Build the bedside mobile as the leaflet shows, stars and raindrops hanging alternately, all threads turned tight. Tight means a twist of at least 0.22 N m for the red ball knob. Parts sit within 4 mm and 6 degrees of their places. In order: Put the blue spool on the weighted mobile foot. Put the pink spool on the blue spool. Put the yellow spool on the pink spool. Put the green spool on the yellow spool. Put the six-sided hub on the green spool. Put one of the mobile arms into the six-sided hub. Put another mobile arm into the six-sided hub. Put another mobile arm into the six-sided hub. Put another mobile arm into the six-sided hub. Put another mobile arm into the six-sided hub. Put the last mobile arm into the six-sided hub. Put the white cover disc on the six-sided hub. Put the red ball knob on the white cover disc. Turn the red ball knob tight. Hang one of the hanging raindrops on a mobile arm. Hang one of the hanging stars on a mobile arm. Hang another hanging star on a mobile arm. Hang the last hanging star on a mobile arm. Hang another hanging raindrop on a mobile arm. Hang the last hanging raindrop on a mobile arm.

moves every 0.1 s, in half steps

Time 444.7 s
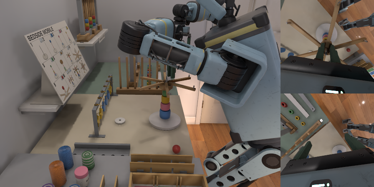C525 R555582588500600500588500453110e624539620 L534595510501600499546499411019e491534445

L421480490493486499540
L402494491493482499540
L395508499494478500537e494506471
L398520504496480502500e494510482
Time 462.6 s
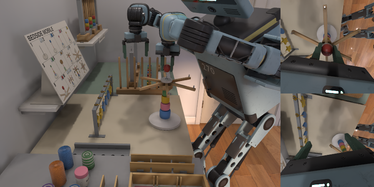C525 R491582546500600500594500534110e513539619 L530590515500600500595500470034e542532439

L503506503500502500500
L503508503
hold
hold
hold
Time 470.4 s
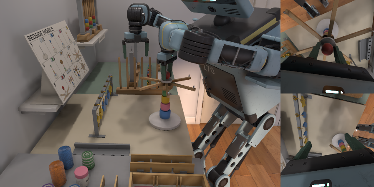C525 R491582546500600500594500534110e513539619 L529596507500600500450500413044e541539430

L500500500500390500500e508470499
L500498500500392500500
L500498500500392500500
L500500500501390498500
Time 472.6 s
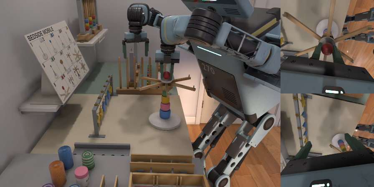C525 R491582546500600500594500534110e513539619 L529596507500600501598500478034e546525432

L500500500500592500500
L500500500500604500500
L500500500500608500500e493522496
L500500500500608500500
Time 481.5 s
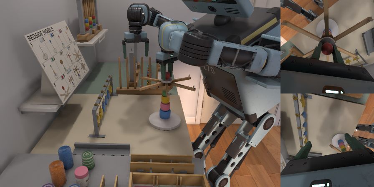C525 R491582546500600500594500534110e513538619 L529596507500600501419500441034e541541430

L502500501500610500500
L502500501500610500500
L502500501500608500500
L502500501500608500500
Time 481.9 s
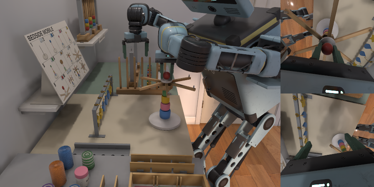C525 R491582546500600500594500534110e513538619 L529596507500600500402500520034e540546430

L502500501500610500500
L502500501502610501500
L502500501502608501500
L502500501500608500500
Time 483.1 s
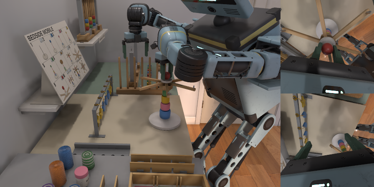C525 R491582546500600500594500534110e513539619 L529596507500600500588500548034e539554431

L502500501500562500500
L503500500500534500500
hold
hold
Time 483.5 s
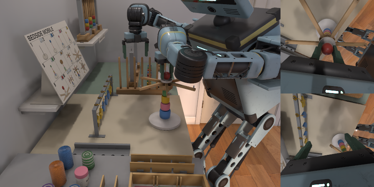C525 R491582546500600500594500534110e513539619 L529596507500600500596500528034e539555431

hold
L502500501500500500510
hold
hold
hold
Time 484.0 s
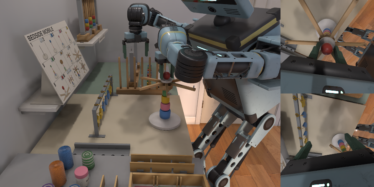C525 R491582546500600500594500534110e513539619 L529596507500600500596500527044e539555431

L498500499500480500500
L498500499500448500500
L501500498500420500500
L501500498500402500500
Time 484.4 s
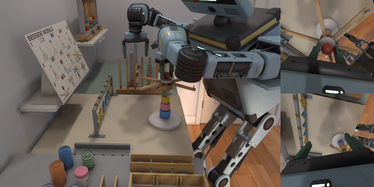C525 R491582546500600500594500534110e513539619 L529596507500600500586500552044e539554431

L500500500500394500500e502484494
L499500502500392500500
L500498500501392498500
L500500500501392498500
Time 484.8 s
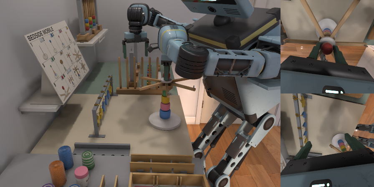C525 R491582546500600500594500534110e513539619 L529596507500600500523500597044e539551430

L500500500500392500500
L500500500498392499500
L500500500498392499500
L500500500500392500500
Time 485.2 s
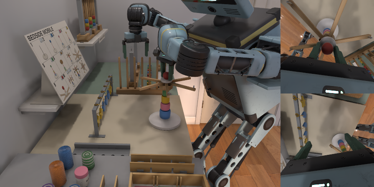C525 R491582546500600500594500534110e513539619 L529596507500600500436500577044e539549430

L500500500500392500500e504480495
L500500500500392500500
L500500500500392500500
L500500500500392500500
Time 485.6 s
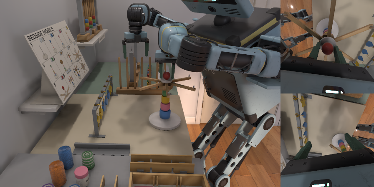C525 R491582546500600500594500534110e513539619 L529596507500600500400500506044e540545430

L498500499500392500500
L500498500500392500500
L500498500500392500500e504478498
L500500500500392500500
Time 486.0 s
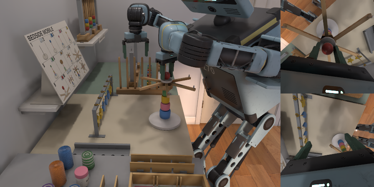C525 R491582546500600500594500534110e513538619 L529596507500600500428500431044e541541430

L500500500500392500500
L500500500501392498500
L500500500501392498500e507472504
L500500500500392500500
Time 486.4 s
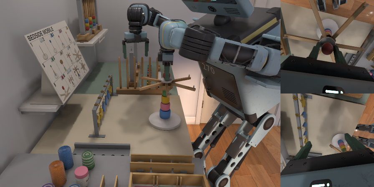C525 R491582546500600500594500534110e513538619 L529596507500600501502501400044e542536430

L500500500498392499500
L500500500498392499500
L500500500500392500500
L500498500500394500500
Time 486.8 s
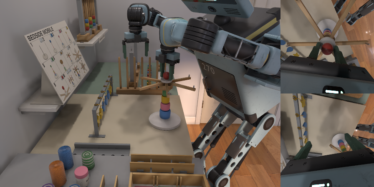C525 R491582546500600500594500534110e513539619 L529596507500600500574500433044e544530431

L500500500500406500500
L500500500500426500500
L500500500500452500500
L500500500501478498500
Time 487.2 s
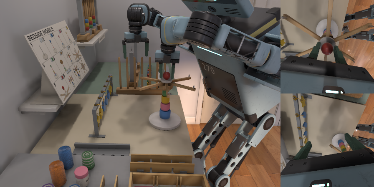C525 R491582546500600500594500534110e513539619 L529596507499600500599501483044e545526432

L500500500501492498460
L500500500500496500460
L500500500500498500460
L500500500500500500490
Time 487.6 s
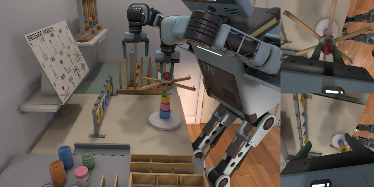C525 R491582546500600500594500534110e513539619 L529596507500600501599500488034e545526432

L500500500500500500490
L500500500500500500490
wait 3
L500500500500534500500
L500500500500570500500
L500500500500592500500
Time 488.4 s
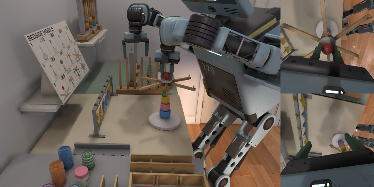C525 R491582546500600500594500534110e513539619 L529596507500600501589500455034e545528431

L500500500500602500500
L500500500502608501500
L500500500502608501500
L500500500502608501500e494518500
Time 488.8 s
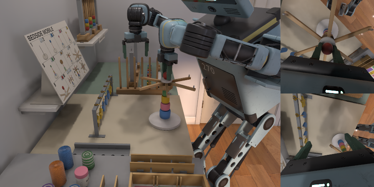C525 R491582546500600500594500534110e513539619 L529596507500600500529500404034e543535430

L502500501502610501500
L502500501502610501500
L502500501502608501500
L502500501502608501500
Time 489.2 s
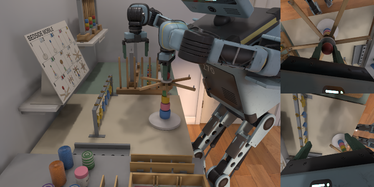C525 R491582546500600500594500534110e513539619 L529596507500600500449500414034e541539430

L500500500500610500500
L500500500500610500500
L502500501500608500500
L502500501502608501500
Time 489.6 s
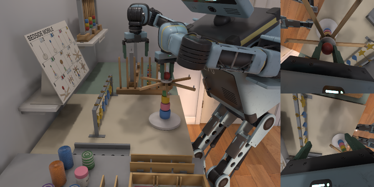C525 R491582546500600500594500534110e513539619 L529596507500600500402500479034e540544430

L502500501502610501500
L502500501500610500500
L500500500500608500500
L502500501500608500500e498510499
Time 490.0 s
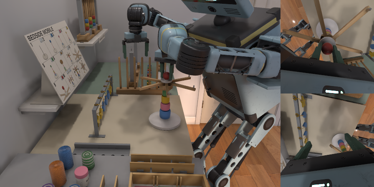C525 R491582546500600500594500534110e513539619 L529596507500600500418500558034e540548430

L502500501500608500500
L502500501500610500500
L502500501502610501500
L502500501502608501500
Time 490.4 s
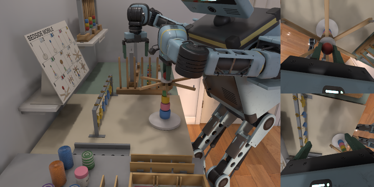C525 R491582546500600500594500534110e513539619 L529596507500600500487500599034e539551430

L502500501500608500500
L502500501500610500500
L502500501500610500500
L502500501500610500500
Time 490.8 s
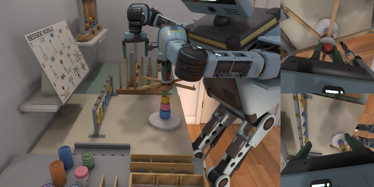C525 R491582546500600500594500534110e513539619 L529596507500600500564500577034e539554431

L502500501500606500500
L502500501500586500500
L502500501500562500500
L502500501500532500500
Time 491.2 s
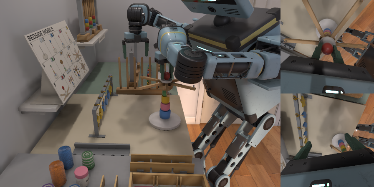C525 R491582546500600500594500534110e513539619 L529596507500600500595500532034e539555431

L502500501500510500500
hold
hold
L502500501500500500510
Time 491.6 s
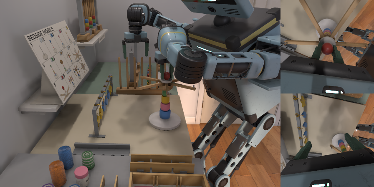C525 R491582546500600500594500534110e513539619 L529596507500600500596500528034e539555431

hold
hold
hold
L498500499500482500500
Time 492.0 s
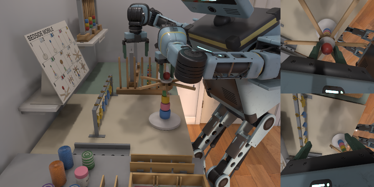C525 R491582546500600500594500534110e513539619 L529596507500600500596500529044e539555431

L498500499500450500500
L500500500500424500500e501486498
L500500500500408500500
L501500498500400500500
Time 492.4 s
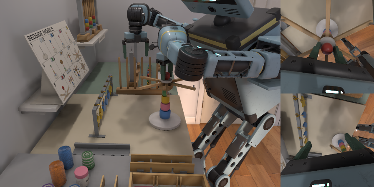C525 R491582546500600500594500534110e513539619 L529596507500600500563500578044e539553431

L500500500501396498500
L500500500501396498500
L500500500500396500500
L500500500500396500500
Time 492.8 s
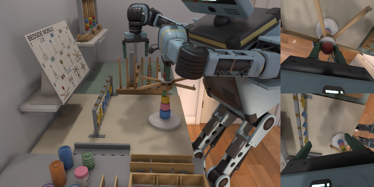C525 R491582546500600500594500534110e513539619 L529596507500600501489499599044e539552430

L500500500500398500500
L500498500498398499500e502484501
L500498500500396497500
L500500500500396500500
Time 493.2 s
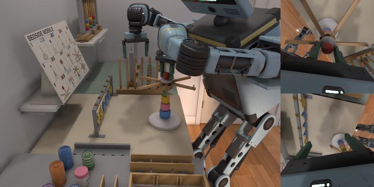C525 R491582546500600500594500534110e513539619 L529596507500600500428500570044e539549430

L500500500500396500500
L500500500500398500500e504478498
L498500499500398500500
L500500500500396500500
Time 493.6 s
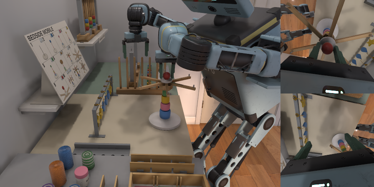C525 R491582546500600500594500534110e513538619 L529596507500600500401500489044e540545430

L500502500500396500500
L500500500500398500500
L500498500500398500500
L500500500500396500500
